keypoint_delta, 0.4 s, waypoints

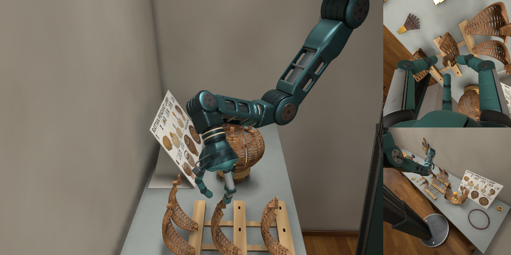R 36 597 808, 3 100 0, -41 1 91, 46, tips 0 -31 153, 27 15 152, -27 16 153. Base. Camera 855, -3 44 90, 100 7 0

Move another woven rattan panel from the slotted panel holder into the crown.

R499529501495500510504500489t500507498i492495497m509495496 B500500500
